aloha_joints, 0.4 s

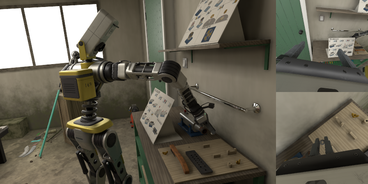R joints 77 99 -120 97 -142 47 108, 264 -659 93, 16 -55 -82, -97 -25 -2, 17. L joints 35 52 19 117 -73 85 -23, 402 257 519, 51 -80 -30, -86 -49 -14, 110. Torso joints 469. Base. Camera -710 -820 552, 82 53 -21, 53 -84 -9
[0.607, 0.901, 0.328, 2.043, -1.274, 1.492, -0.397, 1.00, 1.340, 1.725, -2.087, 1.687, -2.479, 0.819, 1.893, 0.15, 0.469, 0.000, 0.000, 0.000]

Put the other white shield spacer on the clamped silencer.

[0.607, 0.901, 0.329, 2.043, -1.274, 1.492, -0.397, 1.00, 1.429, 1.586, -1.902, 1.774, -2.263, 1.294, 1.995, 0.00, 0.469, 0.000, 0.000, 0.000]
